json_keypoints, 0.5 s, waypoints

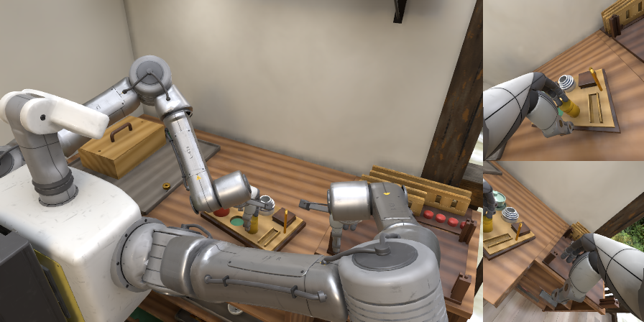R 446 -443 176, 0 0 -100, 100 9 0, 70, tips 12 8 134, 25 94 136, 6 94 135, -11 94 131. L 466 -184 96, 3 1 -100, -96 -27 -3, 44, tips 14 -20 134, 26 -80 135, 7 -80 136, -11 -43 70. Base. Camera -247 -572 866, 71 41 -57, 49 -87 -2
{"right": {"points": [445.6, -442.8, 296.0, 401.2, -446.9, 175.9, 490.5, -438.5, 176.1], "thumb": [11.6, 7.9, 133.9], "index": [24.7, 94.1, 135.7], "middle": [6.4, 93.5, 135.3], "ring": [-11.3, 94.2, 131.3]}, "left": {"points": [462.4, -184.8, 216.3, 435.5, -192.4, 95.4, 496.7, -175.0, 97.4], "thumb": [13.6, -20.4, 134.2], "index": [25.9, -80.3, 135.4], "middle": [7.1, -80.3, 135.6], "ring": [-10.6, -43.1, 70.3]}, "base": [0.0, 0.0, 0.000]}

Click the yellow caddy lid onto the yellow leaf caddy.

{"right": {"points": [447.2, -442.8, 295.8, 401.7, -446.5, 176.1, 491.2, -438.6, 175.6], "thumb": [11.6, 7.0, 133.8], "middle": [6.5, 93.4, 135.3], "ring": [-11.3, 94.4, 131.3]}, "left": {"points": [459.2, -185.5, 200.9, 431.8, -193.0, 80.0, 493.3, -175.5, 81.9], "thumb": [13.3, -20.7, 134.2], "index": [25.9, -79.7, 135.3], "middle": [7.0, -79.7, 135.5], "ring": [-10.6, -43.1, 71.3]}, "base": [-0.2, 0.1, 0.000]}
